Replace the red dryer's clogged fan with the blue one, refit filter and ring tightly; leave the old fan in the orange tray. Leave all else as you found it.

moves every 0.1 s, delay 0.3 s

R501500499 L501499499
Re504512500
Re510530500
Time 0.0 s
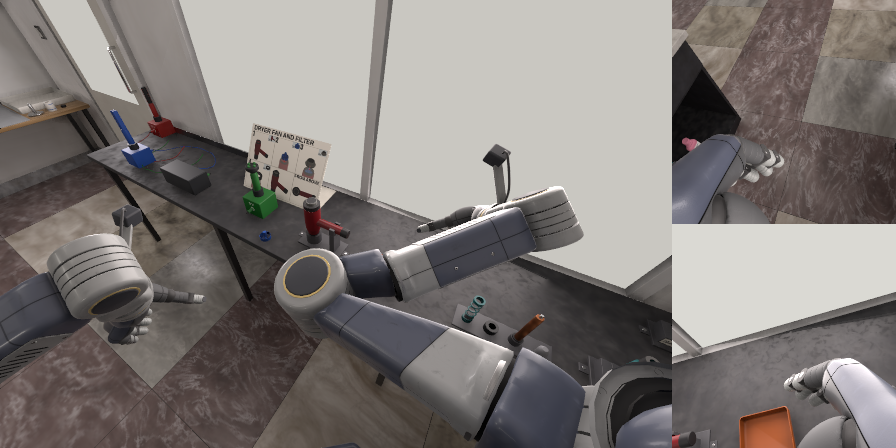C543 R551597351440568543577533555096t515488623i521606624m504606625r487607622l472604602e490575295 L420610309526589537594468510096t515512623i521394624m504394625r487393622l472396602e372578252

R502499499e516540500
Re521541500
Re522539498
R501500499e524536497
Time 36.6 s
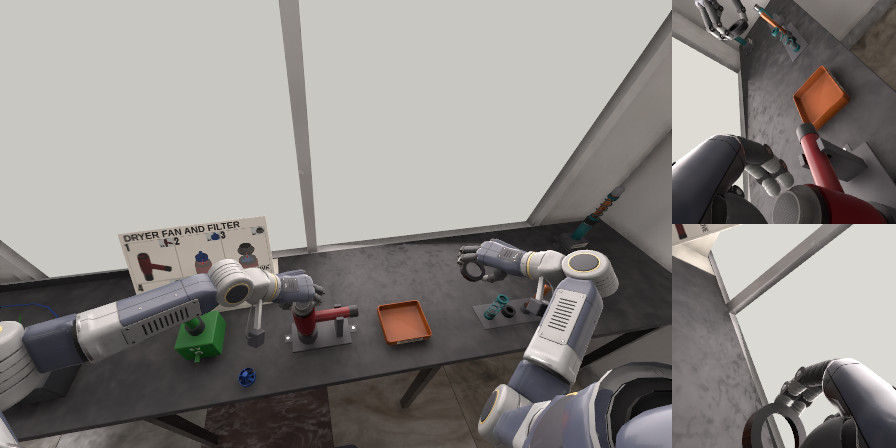C543 R588641354497594535425475562052t516515624i524581625m506581625r490543556l478542551e568629267 L474651335497597526404504474050t515486625i523421625m506420625r490460566l479461559e386587274

Li500512500m500511500
Lt500495500i500505500m500504500
Li500501500m500499500
Lt501492498i500502499m500501499r500499499l500500499
Lt501489497i499505498m500504498r500500497l500500497
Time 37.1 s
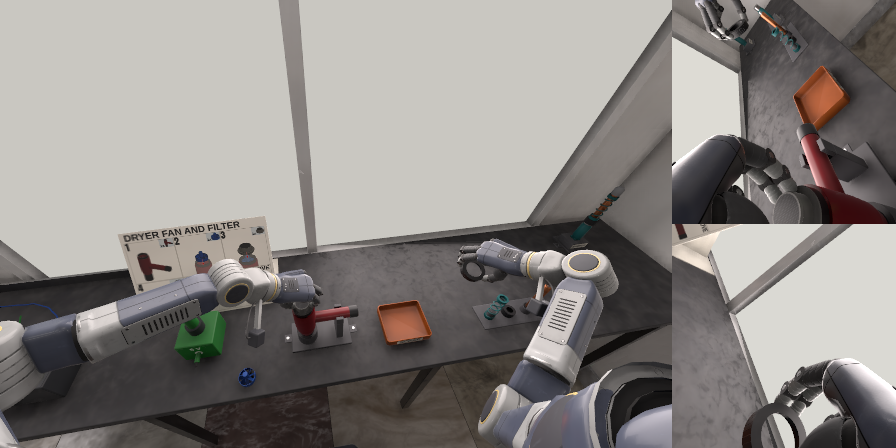C543 R588641354497594535425475562052t516515624i524581625m506581625r490543556l478542551e568629267 L474651335497596526404504474034t515478625i524429626m506429625r490460566l479461559e386587275

hold
Lt501490498i499507499m500506499r500500497l501500498
Lm500505499r500500497l501499498
Ll501499498
Lr500500497l500500498
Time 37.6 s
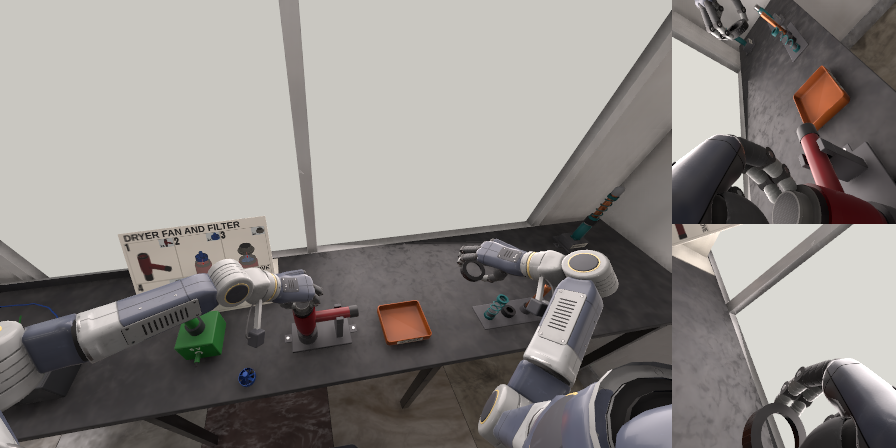C543 R588641354497594535425475562052t516515624i524581625m506581625r490543556l478542551e568629267 L474651335497597526404504474033t515476624i524428625m506428625r490460563l479460557e386587274

Rt502525495i497488499 Ll500500498
Lr500499497l500500498
hold
Ll500499498
Rt502527494i498486498m501487497 L499501499
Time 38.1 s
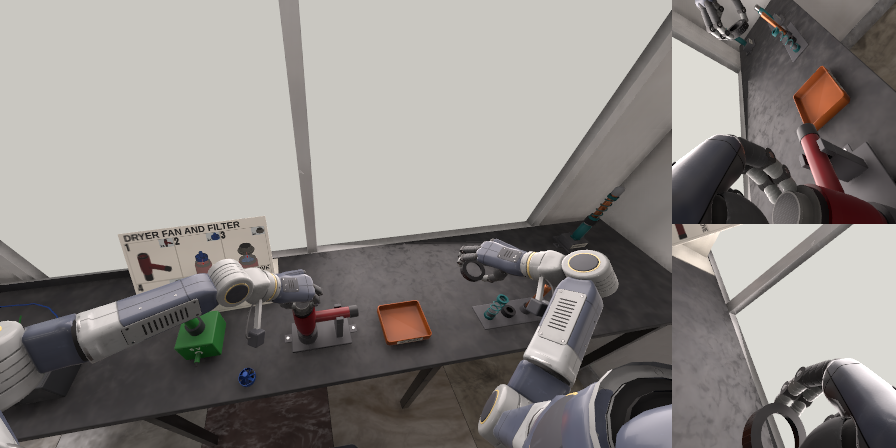C543 R588641354497594535425475562052t516515624i524581625m506581625r490543556l478542551e568629267 L474651335497597526404504474033t515477624i524429625m506429625r490460559l479460554e386587275

Lr500499499
hold
hold
L499493499r499499499
L498484499500499500500e497490502
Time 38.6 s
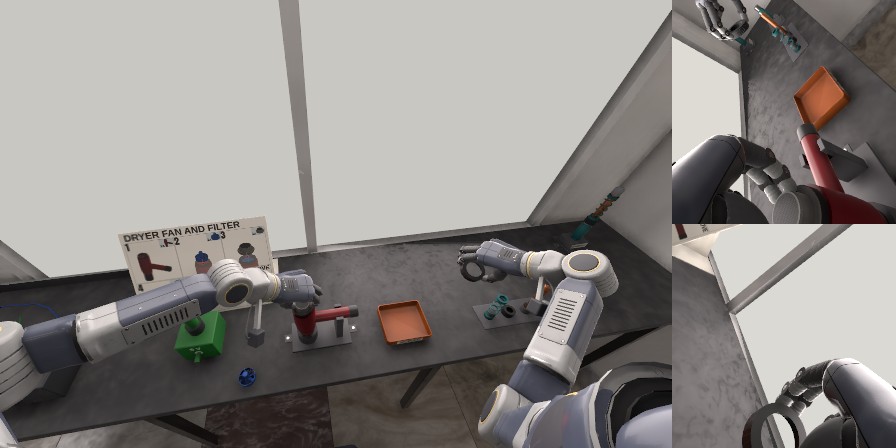C543 R588641354497594535425475562052t516515624i523582625m506581625r490543556l478542551e568629268 L474651335497596526404504474033t515477624i524429625m506429625r490459557l478459551e386587274

Rt501526494 L494477499500496500500e494487499
L487476498500492500500e490488493
L471486498500483500500
L457499499500473500500
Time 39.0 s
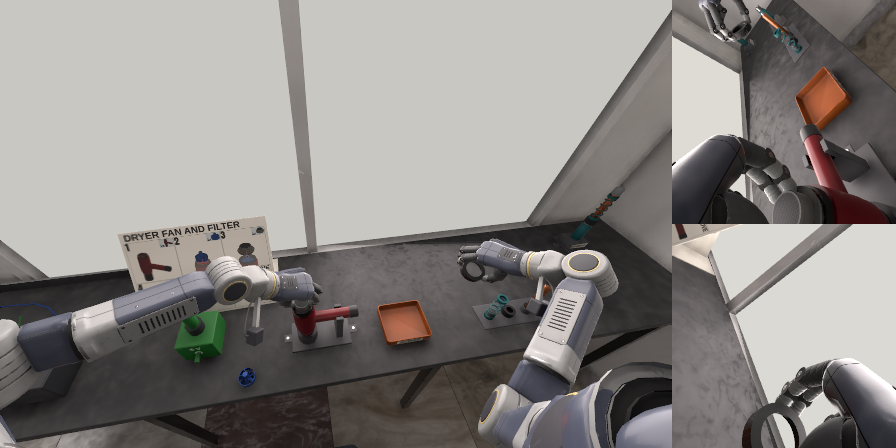C543 R588641354497594535425475562052t516515624i523582625m506581625r490543556l478542551e568629267 L473648335497597526404504473033t515477624i524429625m506429625r490458556l478459551e385585274

L453508499500469500500
Rt500525495i499487499 L455513500500469500500
R500500499 L461521500500474500500
L469530500500480501500
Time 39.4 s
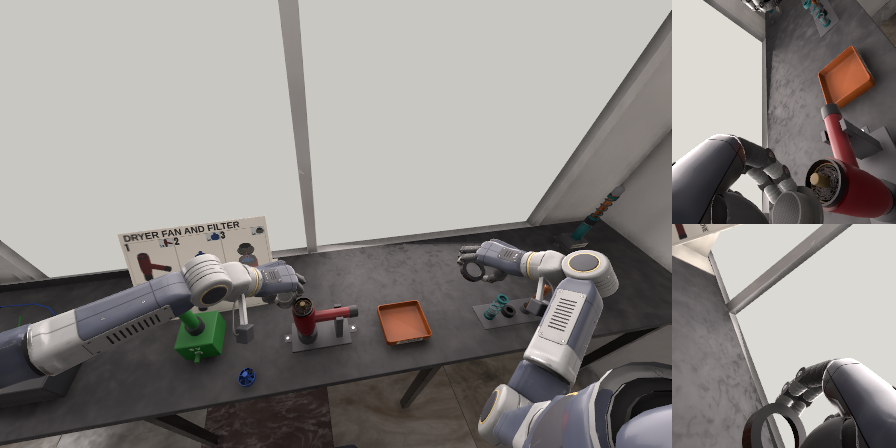C543 R588641354497594535425475562052t516515624i523582625m506581625r490543556l478542551e568629267 L461642334491597524413504450033t515477624i524429625m506429625r490458556l478459551e379584266

R500500499 L480541499500489501500
Rt501524495m500488497 L490548499
L496551499e512520493
L498551499e515520496
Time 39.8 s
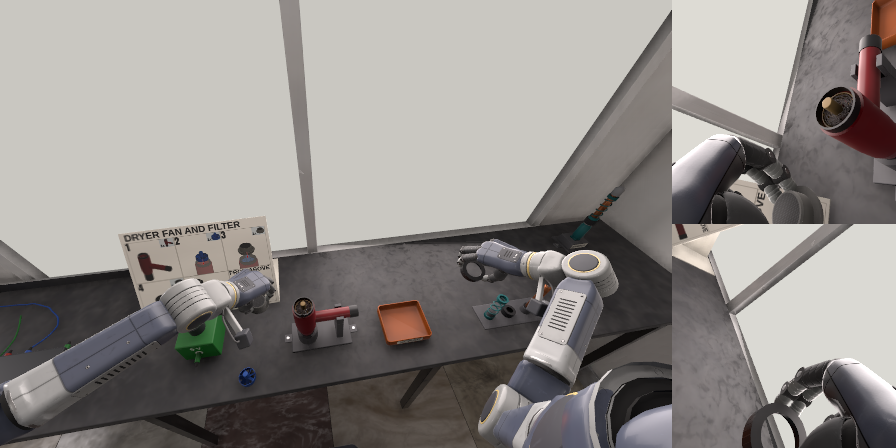C543 R588641354498594535425475562052t515515624i524581626m507581625r490543556l478542551e568629268 L444651335483597519439505421033t515477624i524429625m506429625r490458556l478459551e380597251

L500551499e517521496
L500549499e518520498
L500541498e515516499
L500531499e513512500
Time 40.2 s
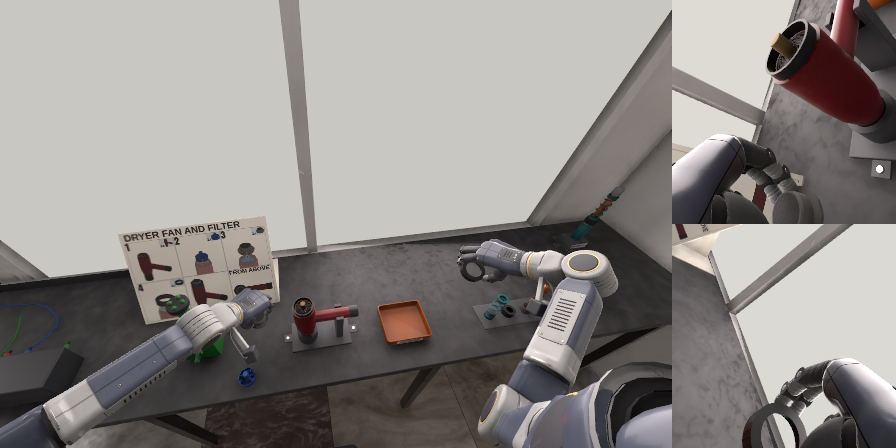C543 R588641354498594535425475562052t515515624i524581626m506581625r490543556l478542551e568629267 L441673335482597518441504419033t515477624i524429625m506429625r490458556l478459551e385606247

L500522499e510509501
L500515499e506506501
L500507499e503503501
L500501499e501500501
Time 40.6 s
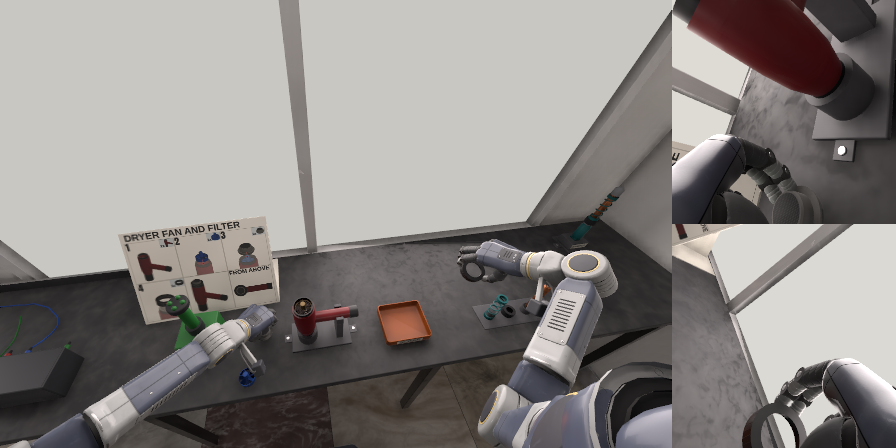C543 R588641354498594535425475562052t515515624i524581626m506581625r490543556l478542551e568629267 L441692335482597518441504419033t515477624i524429625m506429625r490458556l478459551e392614246

Le500500501
hold
Lt501492499i499505499m500504499r500499500
Lt500497500i500502500m500501500
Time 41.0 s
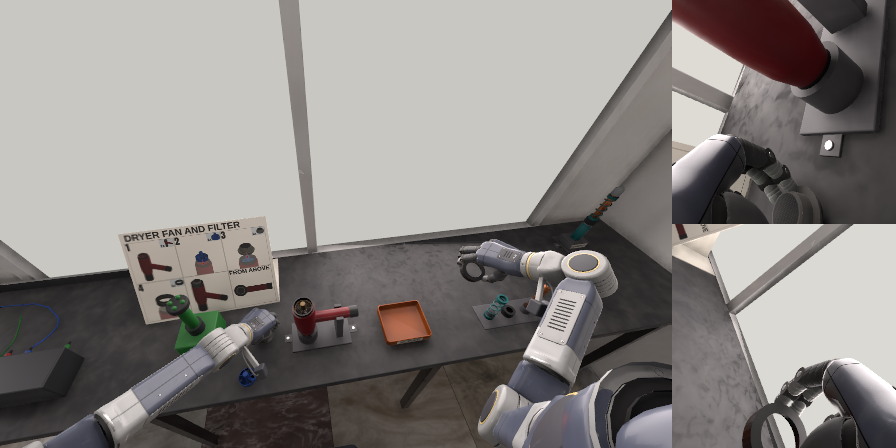C543 R588641354498594535425475562052t515515624i524581626m506581625r490543556l478542551e568629268 L441696335482597519441505419033t515477624i524429625m506429625r490458556l478459551e393615247

Lt500501500i500499500m500499500r500501500
Lt500502500i500497500m500498500r500501500
Lt500503500i500496500m500496500
Lt500504500i500495500m500496500
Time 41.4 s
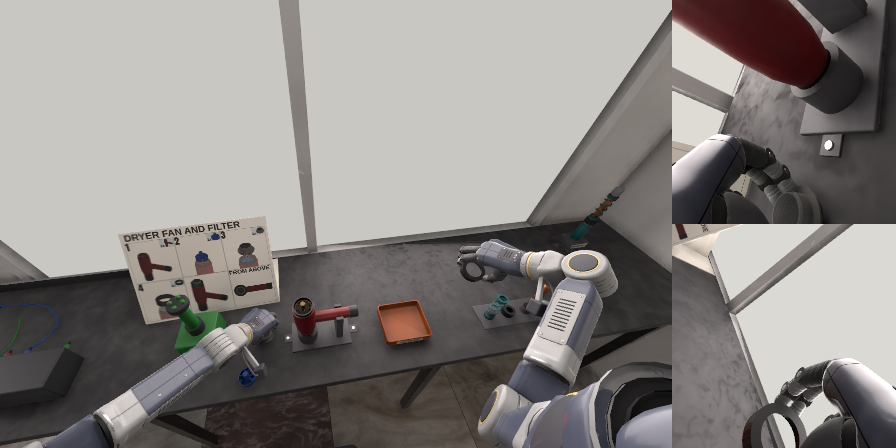C543 R588641354497594535425475562052t515515624i524581626m506581625r490543556l478542551e568629268 L441696335482597519441505419034t515477625i524429625m506429625r490457556l478459551e393615246

Lt500508500i500493500m500494500r500500503l500500503
Lt501508500i500496500r500501504l500501503
Rt502524496m500488498 Lt500504500r500501507l501502506
hold
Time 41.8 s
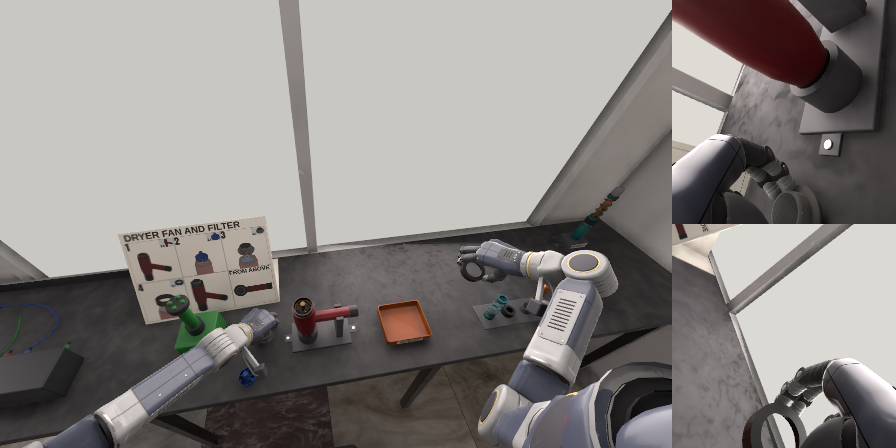C543 R588641354498594535425475562052t515515624i524581626m506581625r490543556l478542551e568629267 L441696335482597518441504419042t515481625i524424626m506424625r490458556l478459551e393615246

L500498499t500499500r500500504l500500503
L500490499r500500502l500500502
Rt502526494 L500479499r500500502
L500467499
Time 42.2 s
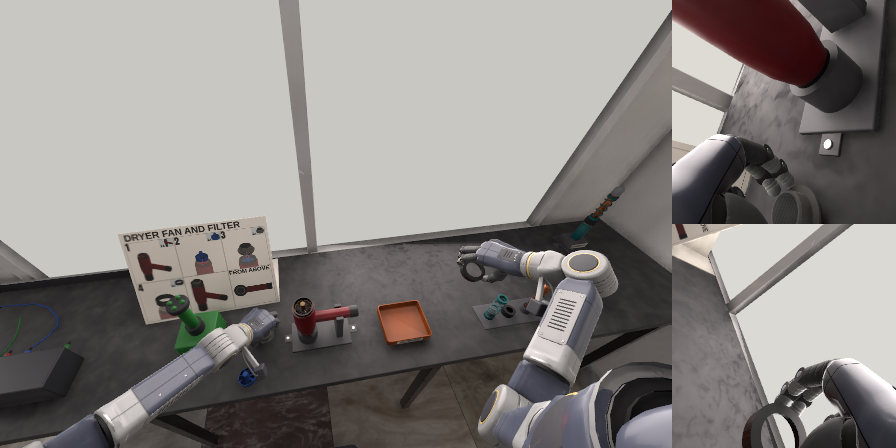C543 R588641354498594535425475562052t516514624i524581626m506581625r490543556l478542551e568629267 L441696335482597518441504419051t515487625i524421626m506421625r490459564l479461557e393615246

L500459499l500500501e484483502
Rt502529494i497485498m500486497 L500454499e483480504
L499451499e484479505
Rt502528494 L500450499e485479506
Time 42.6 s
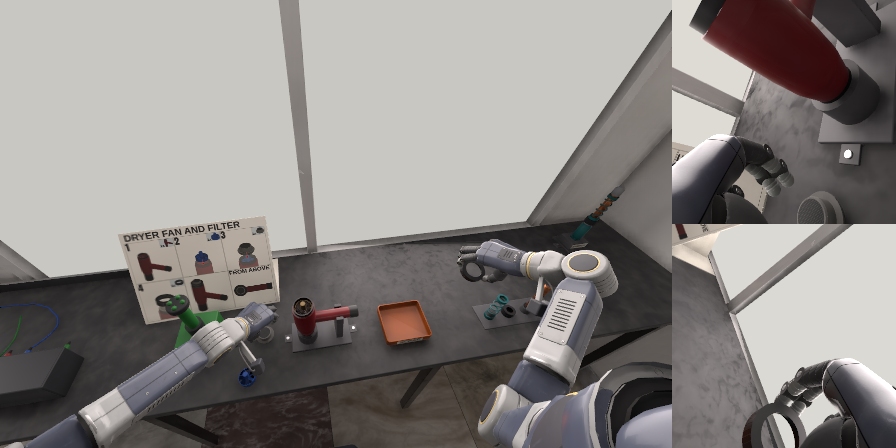C543 R588641354497594535425475562052t516515624i524582626m506582626r490543556l478542551e568629267 L441685335482597519441504419050t515486625i524421626m506421625r490459566l478461559e390613246

Rt502526494i498486498m501487497 L501451499e486478508
Rt502525495i499487498 L504451499e488479511
Rt502524495m501488497 L508453499500499499500t500496500i500504500m500504500e493483513
Rt501524495 L519460499501497495500t500495500i500505500m500505500e500495511
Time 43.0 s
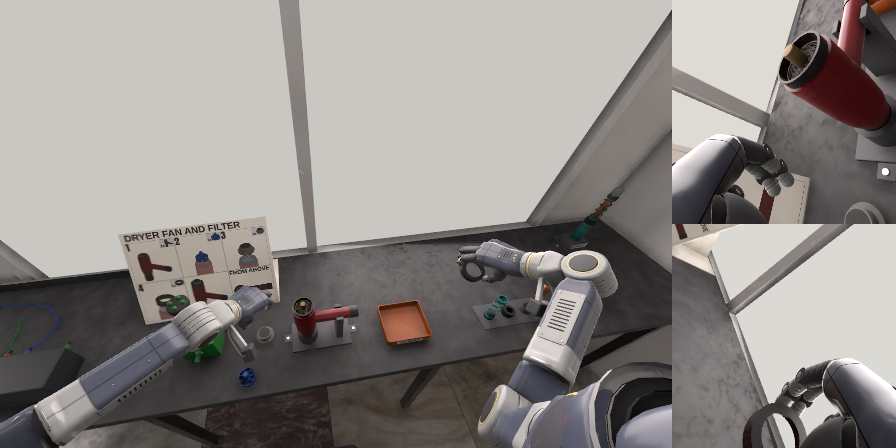C543 R588641354498594535425475562052t516515624i523582626m506581626r490543556l478542551e568629267 L441664335482596519441505419050t515486625i524421626m506420625r490459566l478461559e383604247

Rt501523496i498488499 L531468499502496490500t500495500i500505500m500505500e508508509
Rm501489498 L540480498503495486500t500495500i500505500m500505500e517522506
L545491498503494485500t500498500i500501500m500501500e524531502
L544498498503494486500t500494499i500503499m500503499r500500499l501500499e527533500
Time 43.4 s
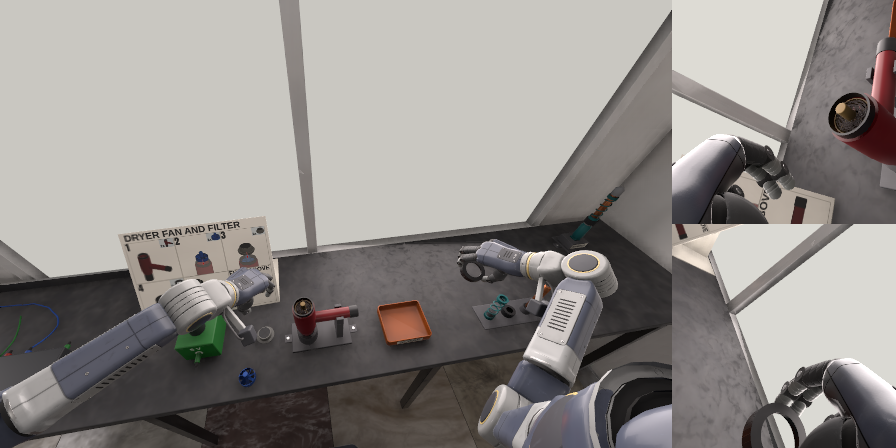C543 R588641354498594535425475562052t516514624i524581625m506581625r490543556l478542551e568629267 L448646334486597519444508418043t515482625i524425626m506425625r490459566l478461559e380598251

Rt501525495m500488498 L539500498503494487500t500498500i500502500m500501500r500501500l501500500e527529498
Rt501527494i498487498m500487497 L528502499502496491500t500495499i500504500m500503500r500500499l501500499
Rt501529494i498486498m500486497 L517504499502498495500t500501500i500500501m500500501r500500501l500500501
Rt501530493i498485498 L508503499501499497500i500499500
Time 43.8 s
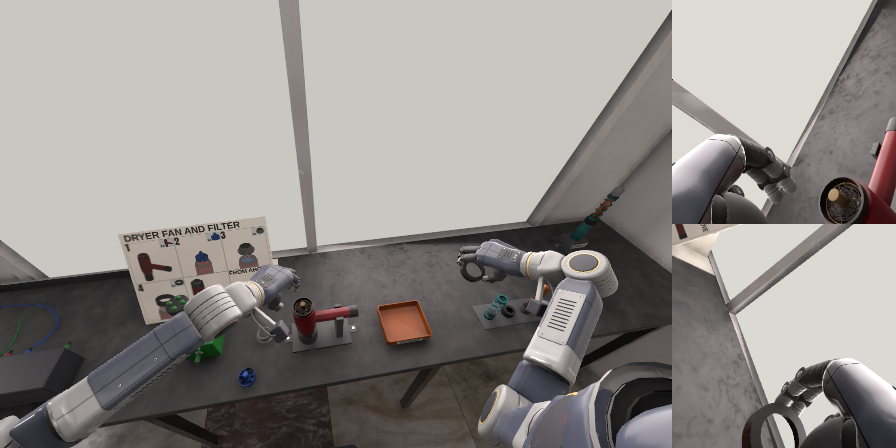C543 R588641354498594535425475562052t516514624i524582625m507581625r490543556l478542551e568629267 L467642334505597523455523414034t515477624i524429625m506428625r490459566l479461559e389609253

Lm500499500
Rt501529493 L499500499
Rt501528494
L499501499t500496500i500504500m500504500
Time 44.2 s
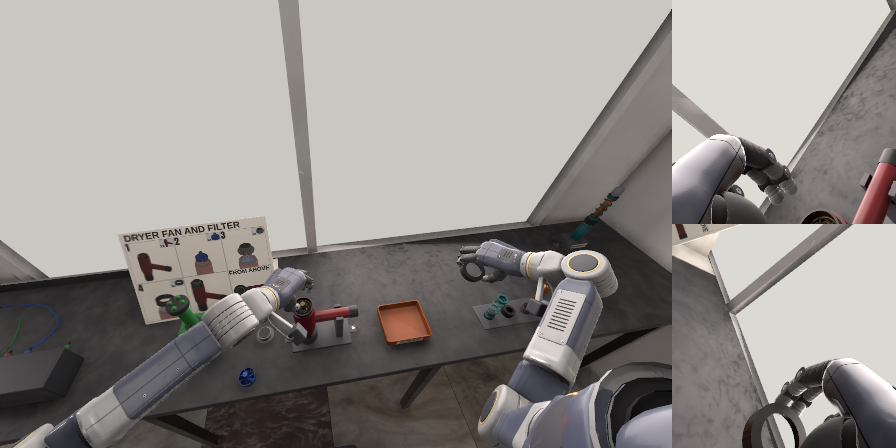C543 R588641354497594535425475562052t516515624i524581625m506581625r490543556l478542551e568629267 L474643334512596525459527413033t515477624i524429626m506429626r490460566l479461560e396616251

Rt502526495i498487499m501487497 L499507499t500495500i500505500m500505500
Rt502525495i498488499m501488497 L499513498i500505500m500505500
Rt501524495 L499516498t500496500i500504500m500504500
L500516499i500502500m500502500r500500499l500500499
L499514499t500493499i499504499m500503499r500500497l500500497
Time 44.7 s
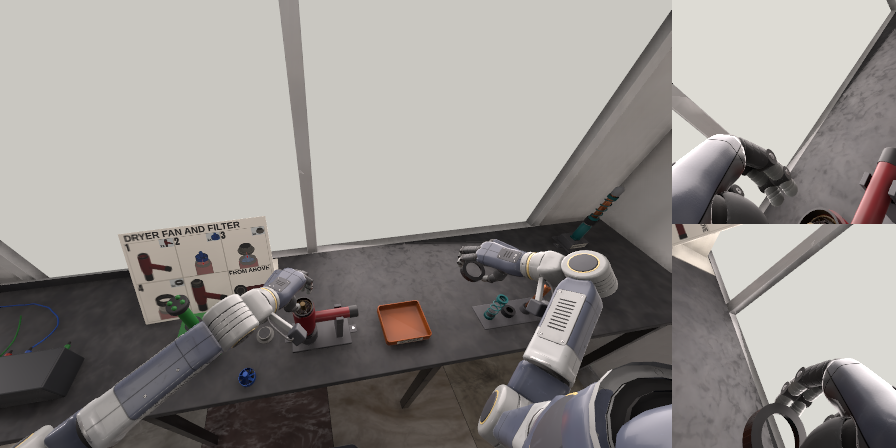C543 R588641354497594535425475562052t515515624i524581625m506581625r490543556l478542551e568629267 L474645335512596525459527413027t515474624i524432625m506432625r490460566l479461560e396616251

L500511499t500499500i500501500m500501500r500500499l501500500
Rt502525495 L500506499t500496499i500503499m500503499l501500500
Lt500502500i500499500m500500501r500500502l500500501
Lt500503501m500499500r500500501l500500501
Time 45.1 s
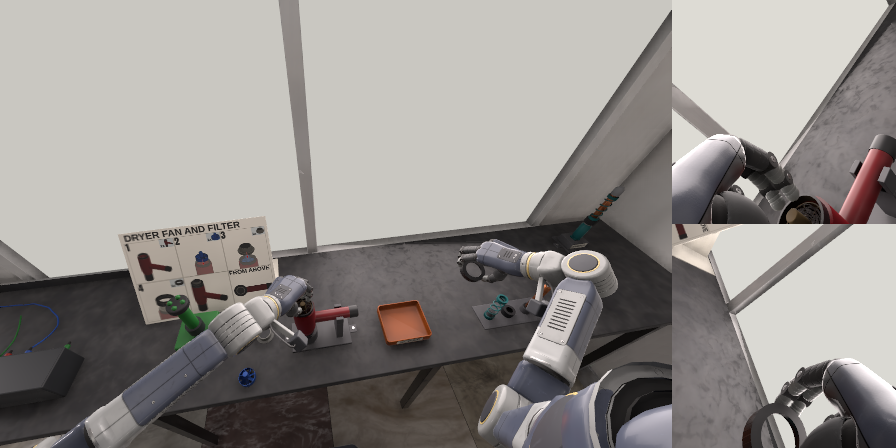C543 R588641354497594535425475562052t515515624i524582626m506581625r490543556l478542551e568629267 L474651334512596525459527413018t515470624i523436625m506436625r490460565l478461559e397618248

Lt500500501i500502501m500503500
Lt500498501m500505500
Lt500496500i500504500
Lt500496500i500506500m500505500
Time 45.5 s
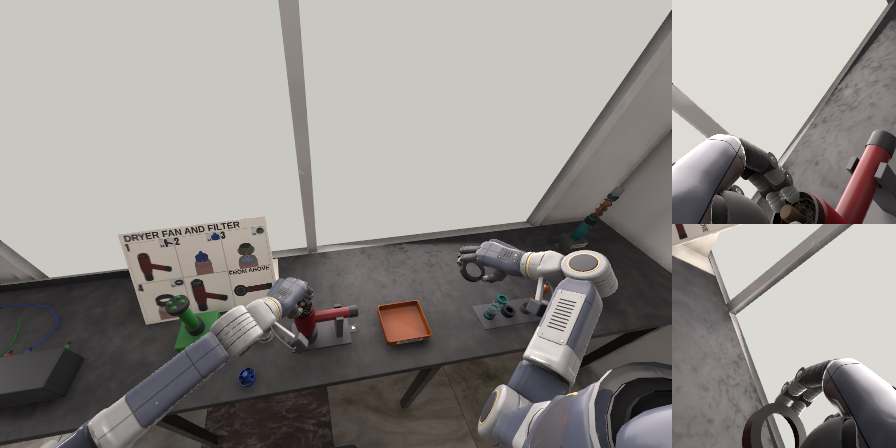C543 R588641354497594535425475562052t516515624i524582626m506581625r490543556l478542551e568629267 L474653334512596525459527413016t515468624i523437625m506437625r490460566l479461559e398619247

Lt500496500m500505500
Lt500501500i500506500m500501500
Lt500496499i500502499m500501499
Lt500491497i499503498m500503498r500500497l500500497
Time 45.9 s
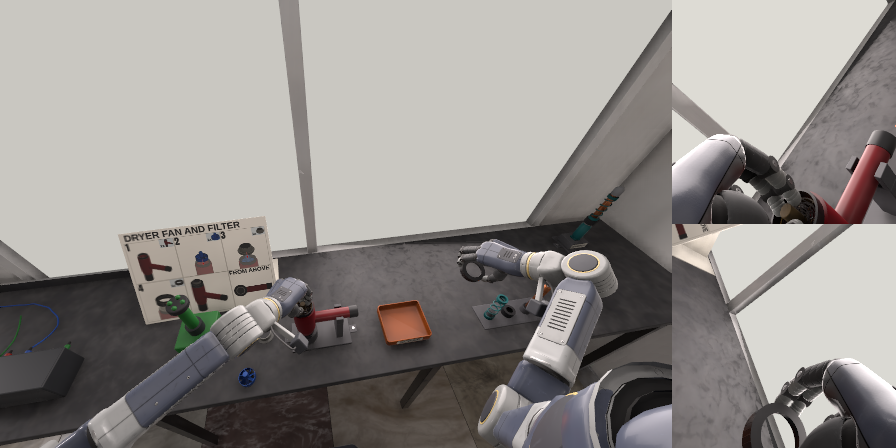C543 R588641354497594535425475562052t516515624i524582626m506581625r490543556l478542551e568629267 L474653334512596525459527413008t515465624i524441626m506442626r490460566l479461560e398619247

Li499501498
Lt501493498i499503499r500500497
Lr500500497l501499498
Lm500504498l501499498
